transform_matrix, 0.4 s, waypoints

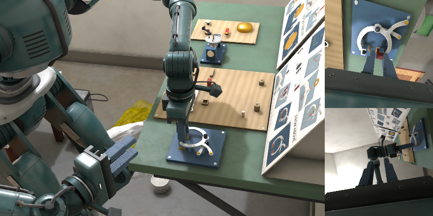R 487 -231 994, 22 97 1, 0 1 -100, 25. L 490 1 838, 0 -1 -100, 20 -98 2, 19. Base. Camera 892 -769 1641, -39 66 -64, 89 45 -8
right matrix: 0.975 -0.001 0.224 0.487 -0.224 0.011 0.975 -0.231 -0.003 -1.000 0.011 0.994; gripper: 0.025
left matrix: 0.979 0.204 0.005 0.490 0.204 -0.979 -0.015 0.001 0.002 0.015 -1.000 0.838; gripper: 0.019
base: 0.000 0.000 0.000

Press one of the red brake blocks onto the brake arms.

right matrix: 0.975 -0.001 0.224 0.487 -0.224 0.011 0.975 -0.232 -0.004 -1.000 0.011 0.994
left matrix: 0.979 0.205 0.003 0.489 0.205 -0.979 -0.014 0.006 0.000 0.014 -1.000 0.850
